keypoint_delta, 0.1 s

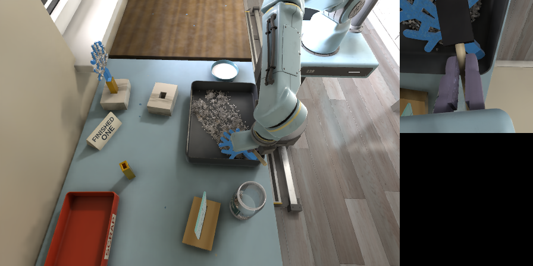R 161 546 277, -2 100 9, 98 0 21, 9. Base. Camera 614, 1 86 51, 100 -1 0

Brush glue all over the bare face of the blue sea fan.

R496500496512500498495500491
